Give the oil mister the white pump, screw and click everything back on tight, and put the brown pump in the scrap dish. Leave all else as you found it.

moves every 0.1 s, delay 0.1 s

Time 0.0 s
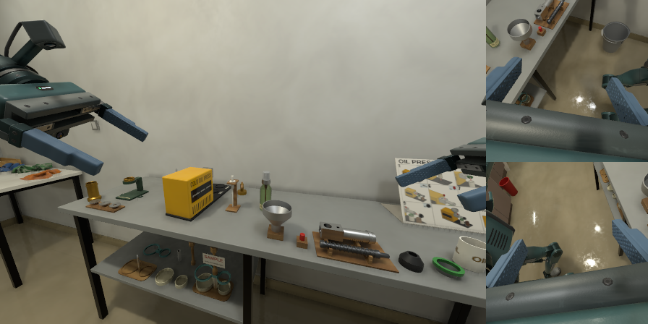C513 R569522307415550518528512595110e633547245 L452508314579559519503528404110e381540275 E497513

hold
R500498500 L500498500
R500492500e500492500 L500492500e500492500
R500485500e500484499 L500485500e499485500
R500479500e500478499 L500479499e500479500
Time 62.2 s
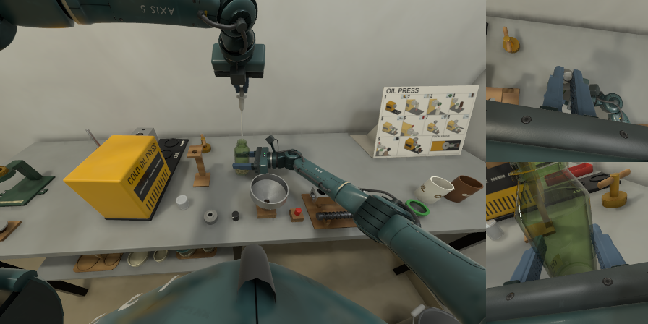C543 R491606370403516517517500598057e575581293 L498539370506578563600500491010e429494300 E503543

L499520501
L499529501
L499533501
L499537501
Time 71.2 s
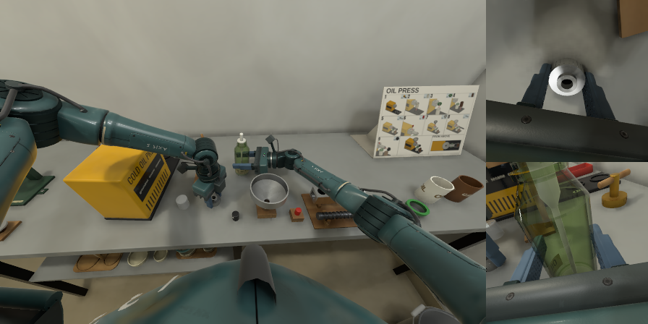C543 R491606370403516517517500598057e575581293 L474619331500600500545500589041e413528309 E503543

L503469506499497500500
L508461513500491500500
L512457519500487500500
L515456523500485500500
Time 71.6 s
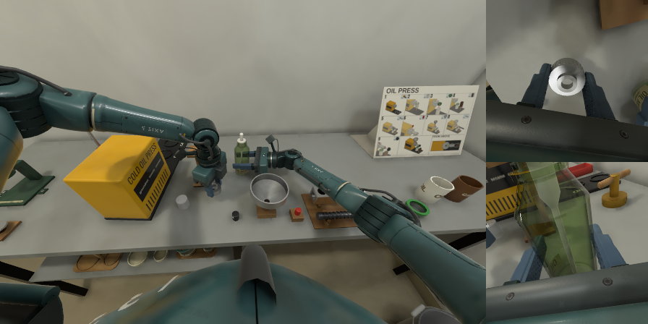C543 R491606370403516517517500598057e575581293 L477603336500600500535500594041e414521308 E503543

L516457525500483500500e518480501
L516457525500482500500e521480501
L516456525500482500500
L516457526500483500500
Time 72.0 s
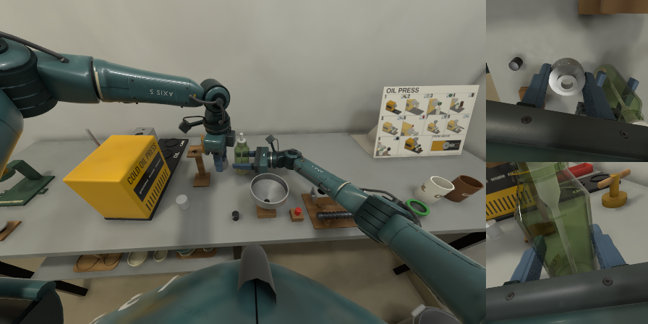C543 R491606370403516517517500598057e575581293 L484583347500600500510500600041e422513308 E503543

L516461527500483500500
L517467528500482500500
L519476529500481500500
L520487531500481500500
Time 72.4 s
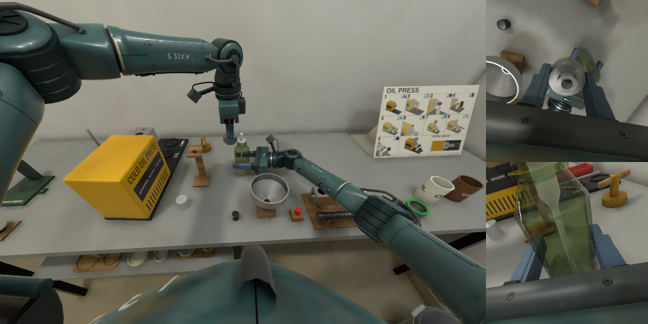C543 R491606370403516517517500598057e575581293 L491568358500600500483500598041e435509309 E503543

L518499529500484500500
L515508525500487500500
L510511518501491500500
hold
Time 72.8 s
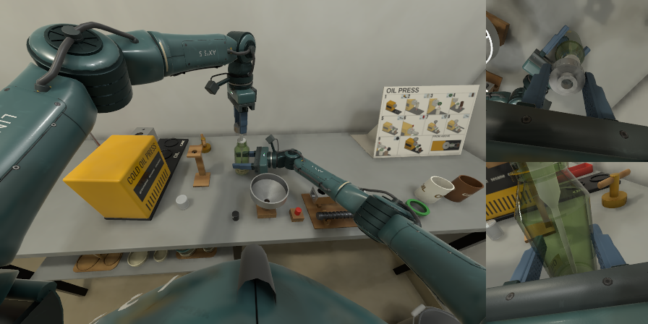C543 R491606370403516517517500598057e575581293 L498570368500600500463500593041e450515311 E503543

hold
L499500501500500500500
hold
hold
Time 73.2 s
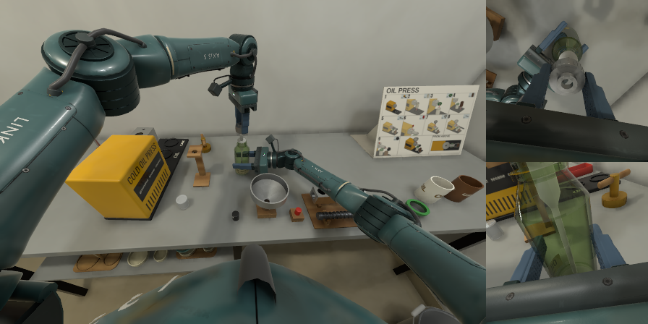C543 R491606370403516517517500598057e575581293 L498570369500600500463500593041e450515311 E503543

L499507502
L499513503
L499516502
L500515501
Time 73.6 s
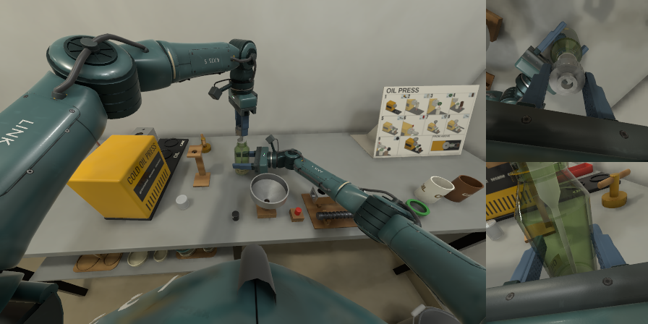C543 R491606370403516517517500598057e575581293 L498574369500600500463500593041e450517312 E503543

L500513501
L500512501
L501509501
L501507501
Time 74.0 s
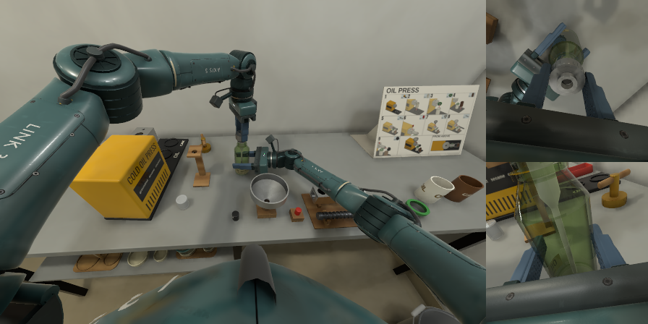C543 R491606370403516517517500598057e575581293 L498579369500600500463500593041e449519313 E503543

L501507501
L500508501
L500508501
L500507501
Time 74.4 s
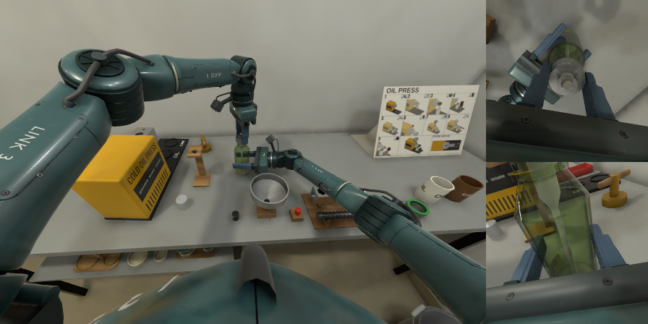C543 R491606370403516517517500598057e575581294 L498582369500600500463500593041e449520313 E503543

L500506501
L500504502
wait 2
L500504502499523500500
L500504502499546500500
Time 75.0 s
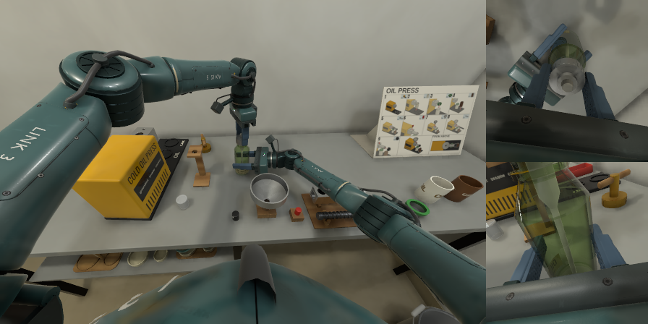C543 R491606370403516517517500598057e575581294 L498582369500600500466500594041e449521313 E503543

L500504502499556500500
L501504501499557500500
L501504501499557500500
L500504501499557500500
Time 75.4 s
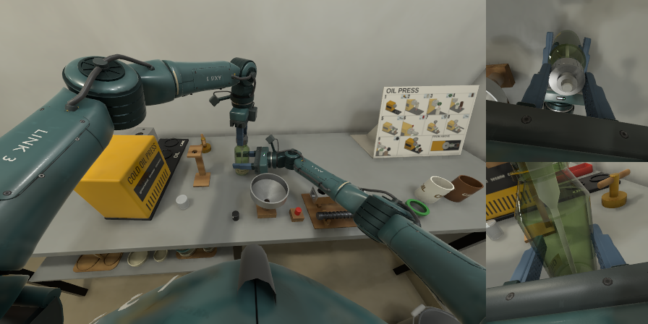C543 R491606370403516517517500598057e575581294 L498582369500600500545500589041e449523314 E503543

L500504501499557500500
L501504501499557500500
L501504501499557500500
L500504501499558500500
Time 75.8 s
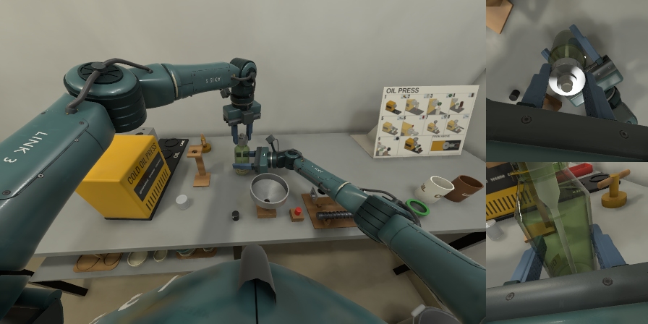C543 R491606370403516517517500598057e575581294 L498582369500600501596500527041e448525314 E503543

L500504501499558500500
L500504501499557500500
L501504501499557500500
L501504501499557500500
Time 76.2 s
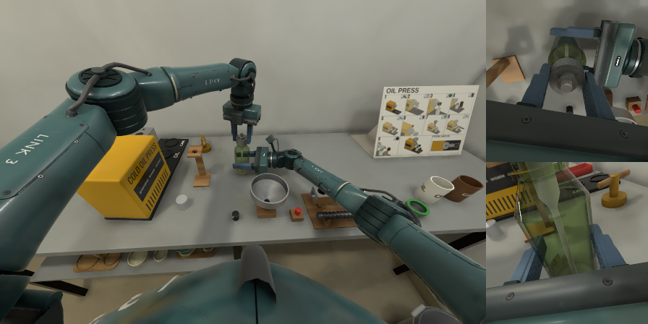C543 R491606370403516517517500598057e575581294 L498582369500600501584500446041e447526314 E503543

L500504501499557500500e501501500
L500504501499557500500
L500503501499557500500
L500503501499558500500
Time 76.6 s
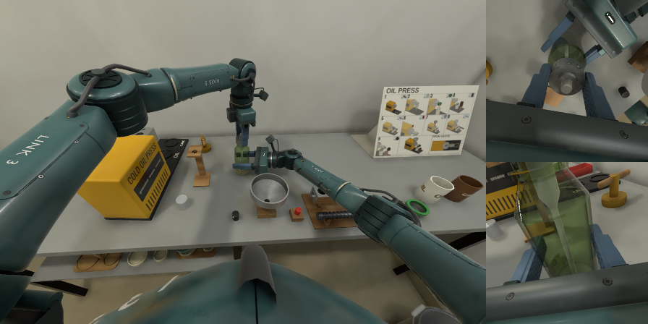C543 R491606370403516517517500598057e575581294 L498582369500600501517500401041e447527314 E503543

L500503501499558500500
L500503501499557500500
L500503501499557500500
L500503501499557500500
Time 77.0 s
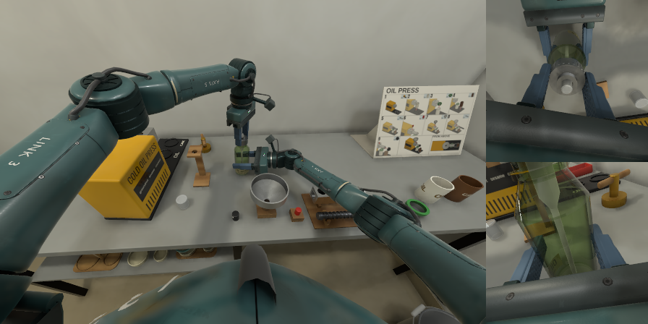C543 R491606370403516517517500598057e575581294 L498583369500600501438501422041e446528315 E503543

L500503501499557500500
L500503501499557500500
L500503501499557500500
L500503502499554500500
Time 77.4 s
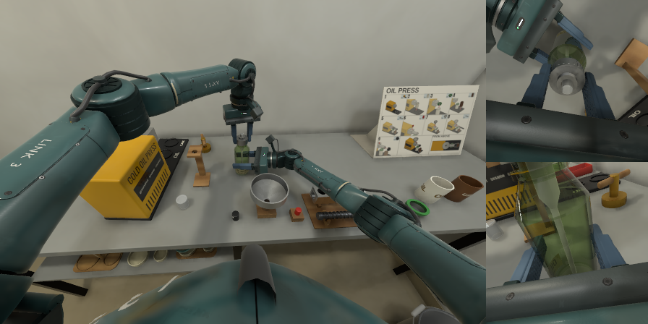C543 R491606370403516517517500598057e575581294 L498583369500600501400501494041e446529315 E503543

L500503502499534500500
L500503502499513501500
R501510499500500499500
hold
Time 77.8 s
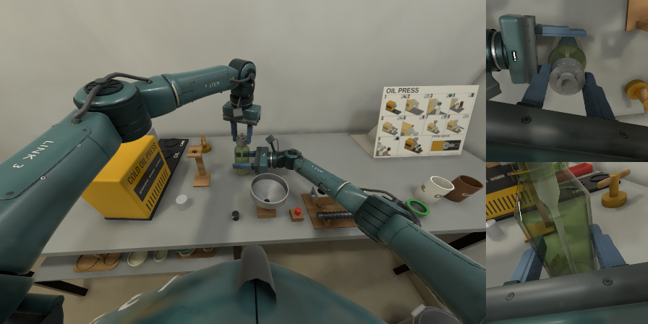C543 R491606370403516517517500598057e575581294 L498583369500600500406500534041e447530315 E503543

L500503501500500500500
hold
hold
L500503502500500500512
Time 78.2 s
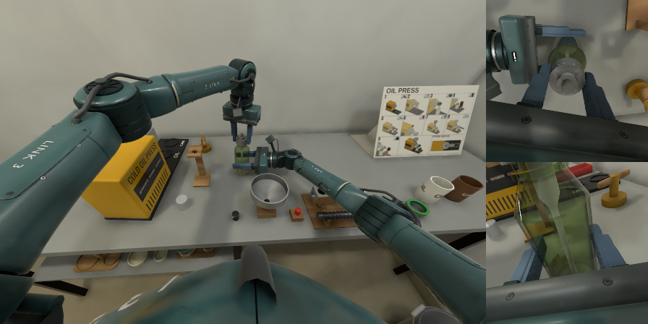C543 R491606370403516517518500598057e575581294 L498583369500600500406500534041e447530315 E503543

hold
hold
hold
L500500501500497500500
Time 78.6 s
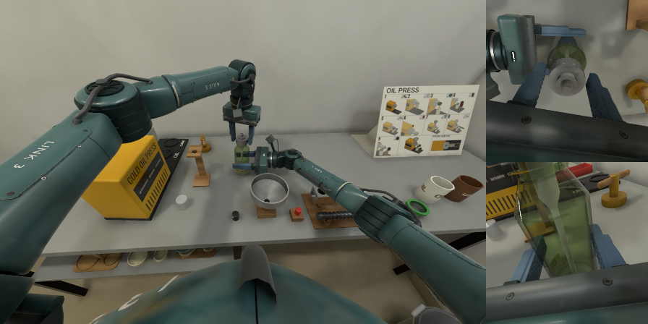C543 R491606370403516517518500598057e575581293 L498583369500600500406500534053e447530315 E503543

L500501501500477500500
L500501501500456501500
L500501501500446501500
L500500501500444500500
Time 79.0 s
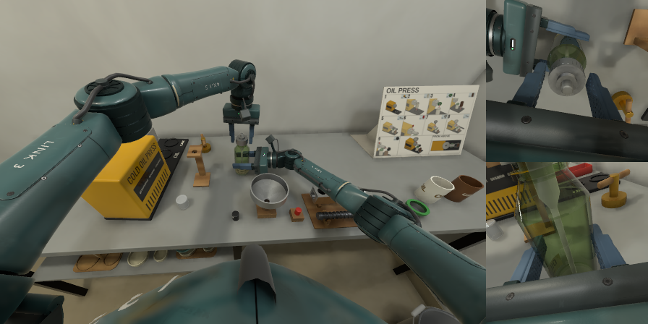C543 R491606370403516517518500598057e575581293 L498583369500600500400500492053e447530315 E503543

L500501501500443500500e499493498
L500501501500443500500
L501501500500444500500
L500501501500444500500
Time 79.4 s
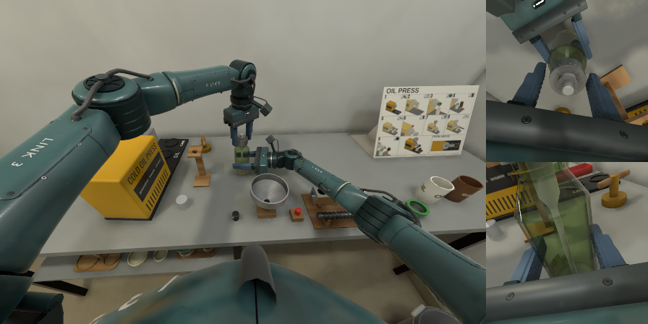C543 R491606370403516517518500598057e575581293 L498583369500600500440500420053e447528314 E503543

L499501501500444501500
L500501501500444501500
L500501501500444500500
L500501501500443500500
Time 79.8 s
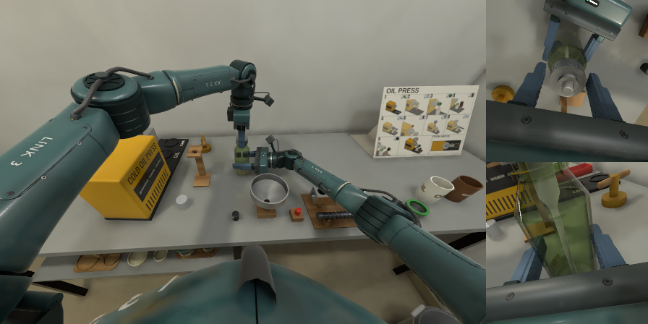C543 R491606370403516517518500598057e575581293 L498583369500600500519500402053e448527314 E503543

L500501501500443501500
L500501501500444501500
L500501501501444500500
L500501501501444500500
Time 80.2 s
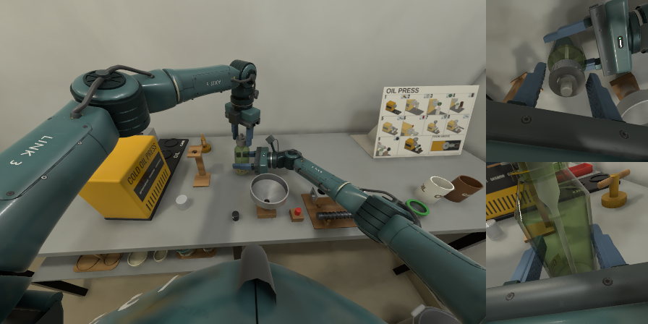C543 R491606370403516517518500598057e575581293 L498583369500600500586500448053e447526314 E503543

L500500501500443501500
L500500501500443501500
L500501501500444500500
L500502501500444500500
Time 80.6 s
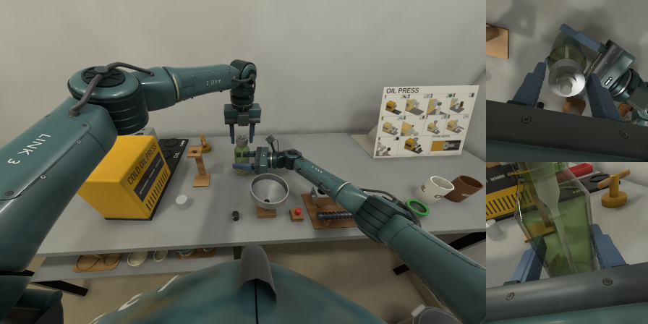C543 R491606370403516517518500598057e575581293 L498583369500600500596500529053e448525314 E503543

L500501501500444500500
L501501501500444500500e503493499
L500501501500443501500
L500500501500443501500
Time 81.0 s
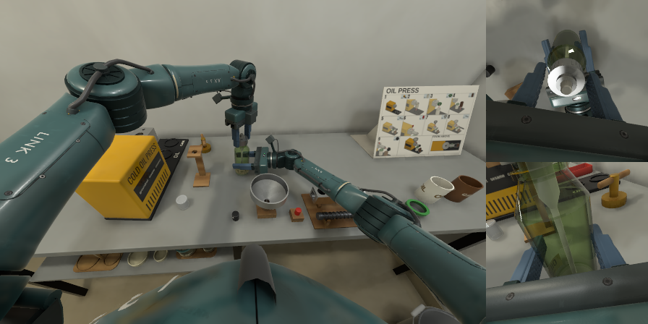C543 R491606370403516517518500598057e575581293 L498584369500600500542500591053e449523313 E503543

L500501501500444500500
L500501501500448500500
L500501501500467500500
L500501501500488500500
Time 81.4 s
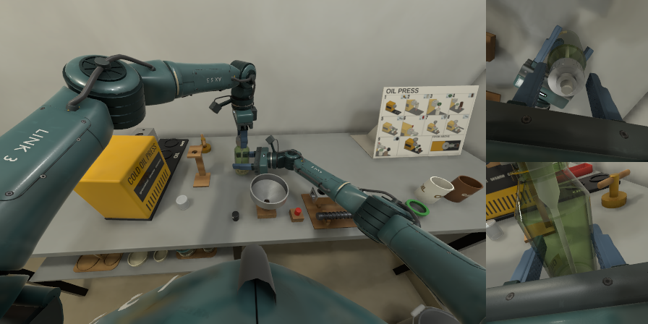C543 R491606370403516517518500598057e575581293 L498584369500600500467500594053e449522313 E503543

hold
hold
L500501501500500500460
L500501501500500500460
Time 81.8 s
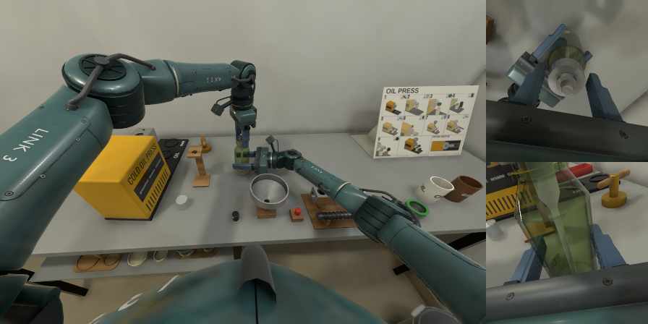C543 R491606370403516517517500598057e575581293 L498584369500600500462500593050e449521313 E503543

L500500501500500500460
L500500501500500500460
L500500501500504500490
L500500501500524500490
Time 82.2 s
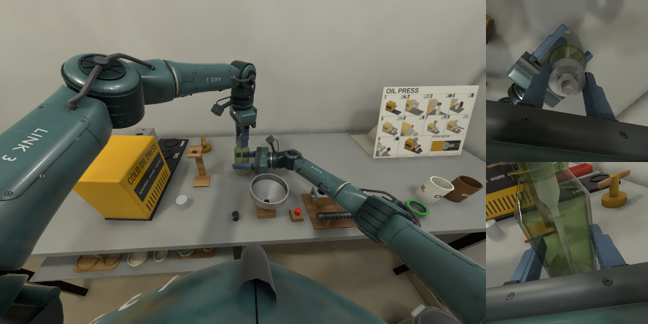C543 R491606370403516517517500598057e575581293 L498584369500600500464500593041e449521313 E503543

L500501501500544500490
L500501501499554500500
L500501501499556500500
L500501501499556500500
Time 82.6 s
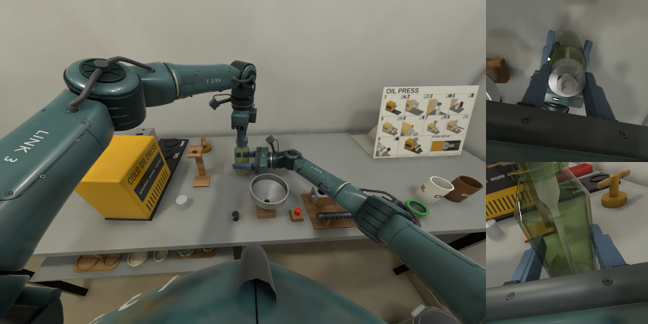C543 R491606370403516517518500598057e575581293 L498584369500600500536500593041e448523314 E503543

L500501501499556500500
L500501501499557500500
L500501501499557500500
L500501501499556500500
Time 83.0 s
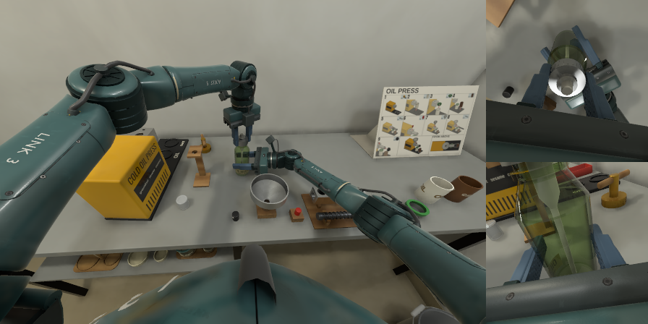C543 R491606370403516517518500598057e575581293 L498584369500600500593500536041e448525314 E503543

L500501501499556500500
L500501501499557500500
L500501501499557500500
L500501501499556500500
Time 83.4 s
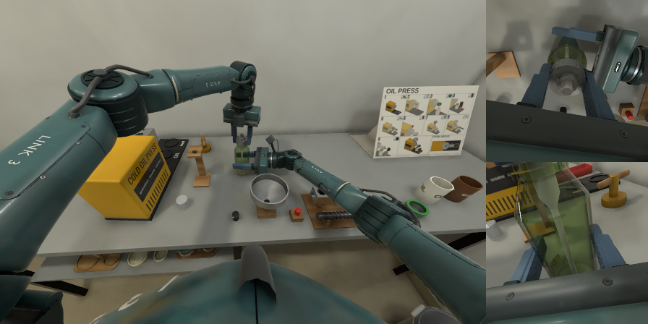C543 R491606370403516517518500598057e575581293 L498584369500600501589500454041e447527314 E503543

L500501501499556500500
L500501501499557500500
L501501501499557500500
L501501501499556500500
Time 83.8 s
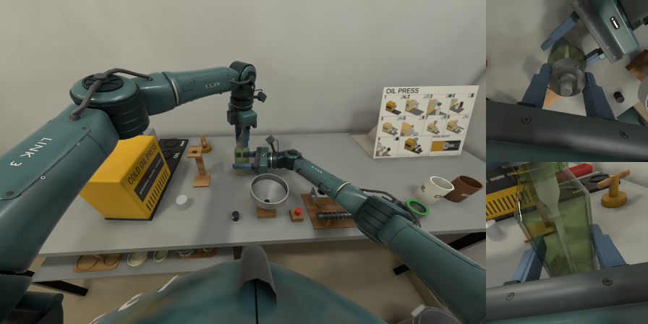C543 R491606370403516517518500598057e575581293 L498584369500600501526501403041e447528315 E503543

L501501501499556500500
L500501501499557500500
L500501501499557500500
L500501501499556500500
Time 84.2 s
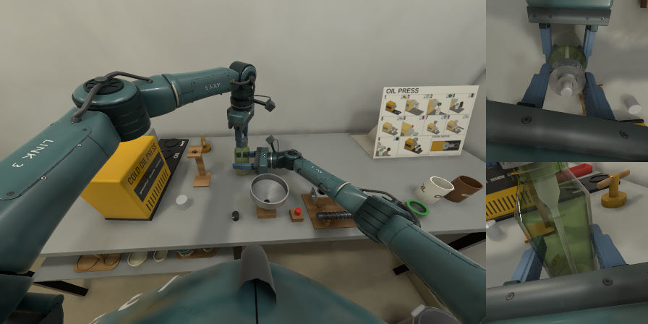C543 R491606370403516517518500598057e575581293 L498584369500600501445501416041e446529315 E503543

L501501501499556500500
L501501501499556500500
L500501501499557500500
L500501501499557500500
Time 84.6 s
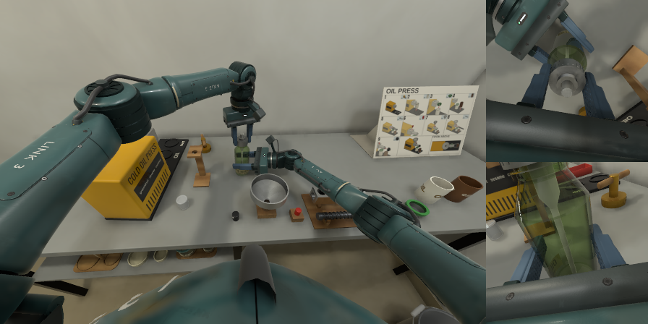C543 R491606370403516517518500598057e575581293 L498584369500600501401501484041e446530315 E503543

L500501501499553500500
L500500501499533501500
L500500501499512501500
hold
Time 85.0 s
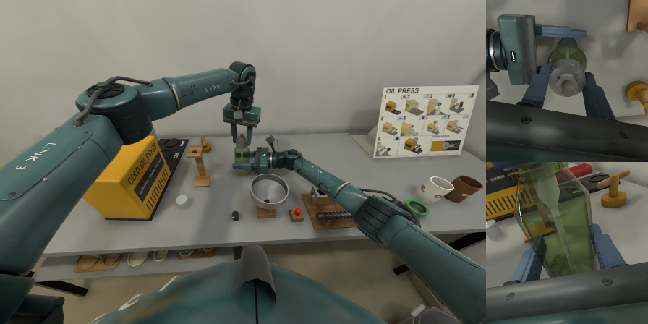C543 R491606370403516517518500598057e575581293 L498584369500600500406500534041e447531315 E503543

hold
L500500501500500500512
hold
hold
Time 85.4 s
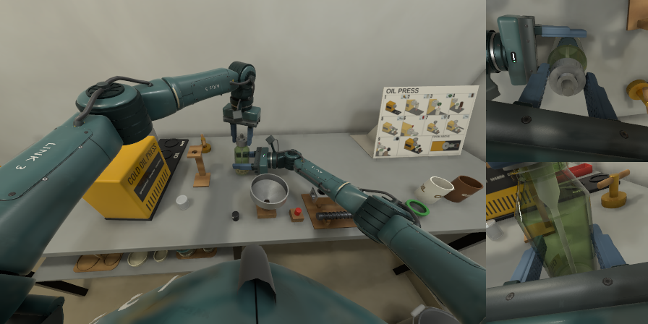C543 R491606370403516517518500598057e575581293 L498584369501600500406501534053e446531315 E503543

hold
L500502501500496501500
L500502501500477501500e502495499
L500501501500456500500
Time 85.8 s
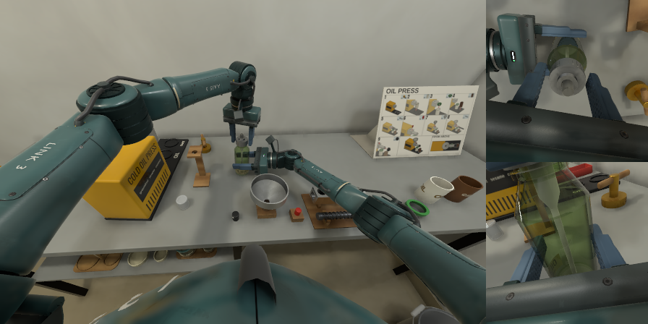C543 R491606370403516517518500598057e575581293 L498584369500600500402500521053e447530315 E503543

L500500501500445500500
L500501501500443500500
L500501501500444500500
L500501501500444500500
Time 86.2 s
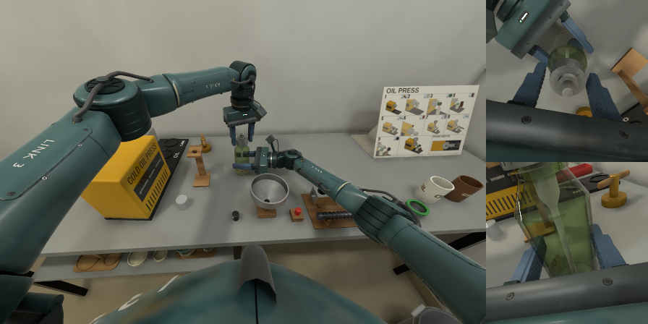C543 R491606370403516517518500598057e575581293 L498584369500600500418500443053e447529315 E503543

L500501501500444501500
L500501501500444501500
L500500501500444500500
L500501501500443500500
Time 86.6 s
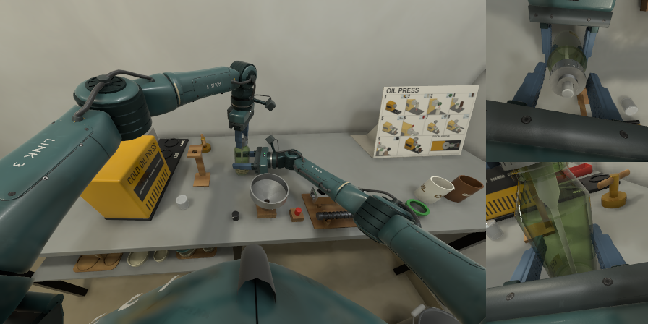C543 R491606370403516517518500598057e575581293 L498584369500600500488500401053e447528314 E503543

L500501501500443500500
L500501501501444501500
L499500501500444501500
L500500501500444500500
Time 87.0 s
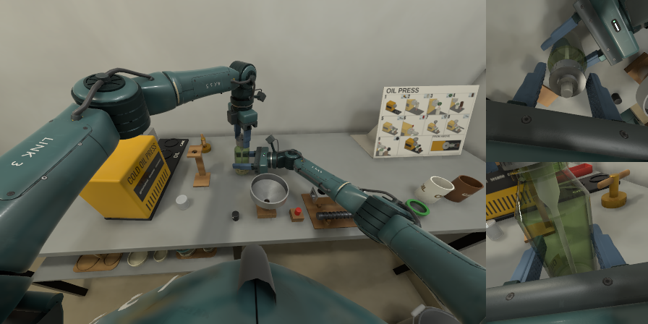C543 R491606370403516517518500598057e575581293 L498584369500600500565500424053e448527314 E503543

L500501501500444500500
L500502501500443501500e501495498
L500501501500443501500
L501500501501444500500
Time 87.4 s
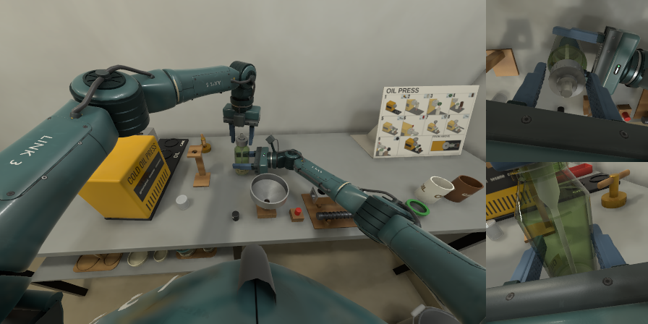C543 R491606370403516517518500598057e575581293 L498584369500600500600500498053e448526314 E503543

L500501501501444500500
L499501501500444500500
L500501501500444500500
L500501501500443501500
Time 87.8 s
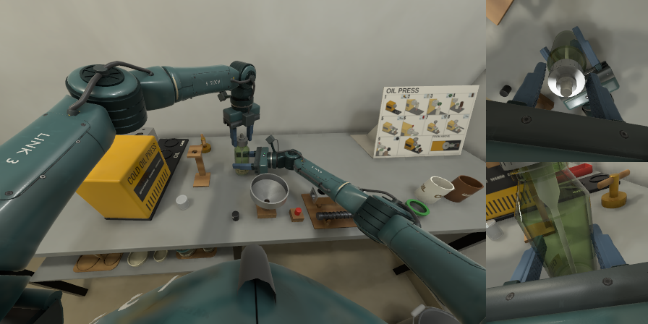C543 R491606370403516517518500598057e575581293 L498584369500600501568499573053e448524314 E503543

L500501500499444501500
L500501501500444500500
L500501501500444500500e502493498
L500500501500447500500
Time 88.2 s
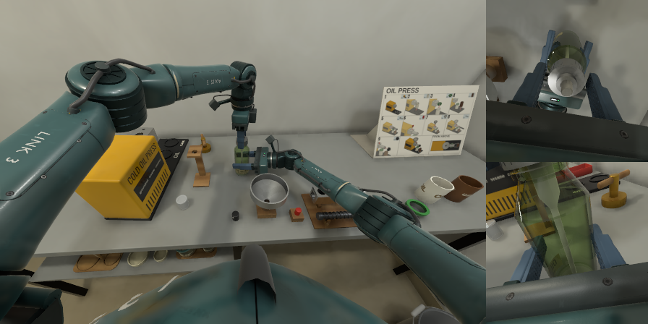C543 R491606370403516517518500598057e575581293 L498584369500600500491500600053e449522313 E503543

L501500501500467500500
L500501501500488500500
hold
hold
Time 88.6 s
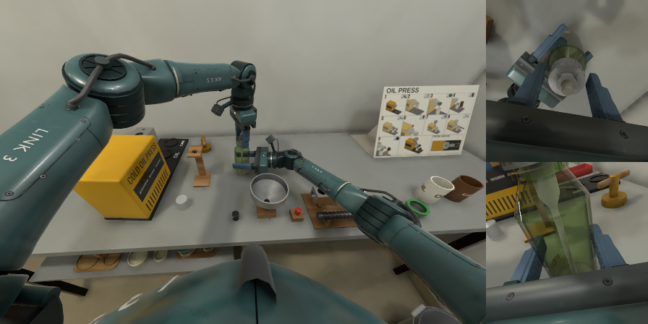C543 R491606370403516517518500598057e575581293 L498584369500600500462500593053e449521313 E503543

L500501501500500500460
L500501501500500500460
L500501501500500500460
L500501501500500500460
L500501501500500500490
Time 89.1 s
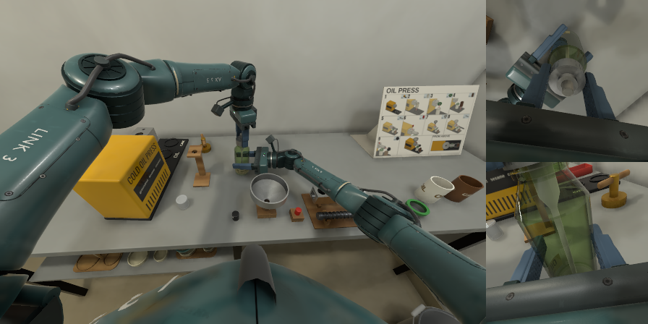C543 R491606370403516517518500598057e575581293 L498584369500600500462500593041e449521313 E503543

L500501501500500500490
L500501501500504500490
L500501501499523500500
L500501501499544500500
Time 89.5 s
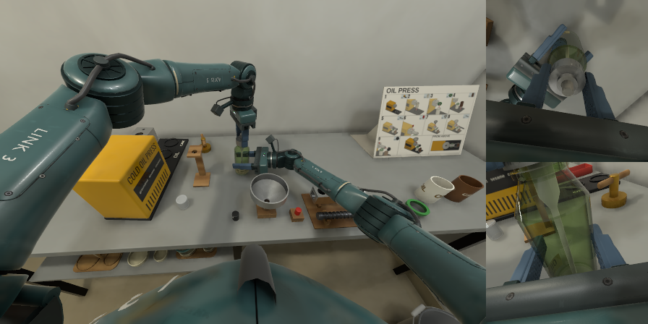C543 R491606370403516517518500598057e575581293 L498584369500600500476500597041e449522313 E503543

L500501501500554500500
L500501501499556500500
L500501501499556500500
L500501501499556500500
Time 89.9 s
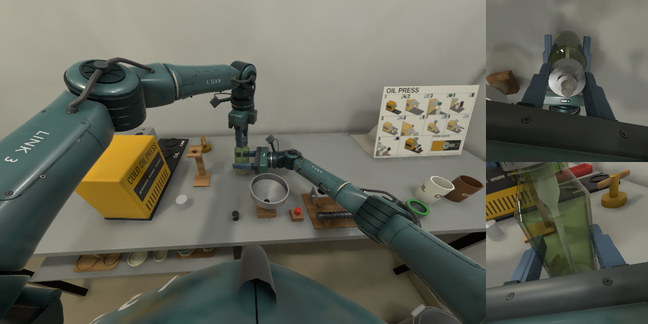C543 R491606370403516517518500598057e575581293 L498584369500600500554500584041e448524314 E503543

L500501501499556500500
L500501501499556500500
L500501501499556500500
L500501501499556500500
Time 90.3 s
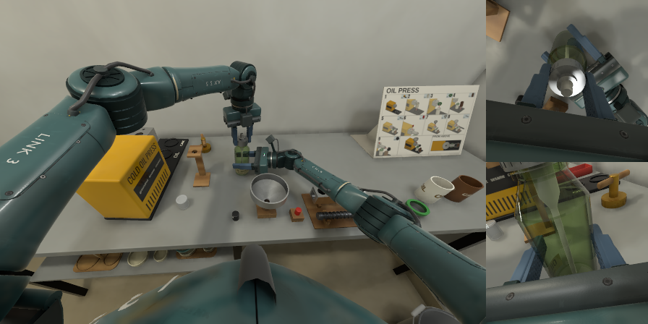C543 R491606370403516517518500598057e575581293 L498584369500600501599500517041e448525314 E503543

L500501501499556500500
L500501501499556500500
L500501502499556500500
L500501502499556500500
